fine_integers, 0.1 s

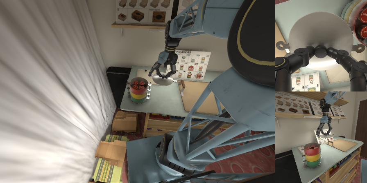R 508 -89 284, 0 -1 -100, 55 83 -1, 22, tips 0 -24 175, 30 95 176, 0 21 177, -30 97 176. Base. Camera 18 189 697, 66 -12 -74, -18 -98 0
50776,-8893,28380,-9095,-30065,140,2162,0,-2421,17543,3034,9532,17556,0,2071,17745,-3034,9689,17586,0,0,0

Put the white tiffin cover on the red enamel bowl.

52401,-3275,28970,-7508,-30495,5,672,0,-1185,17054,3034,9541,17548,0,80,16955,-3034,9652,17604,9,3,-4
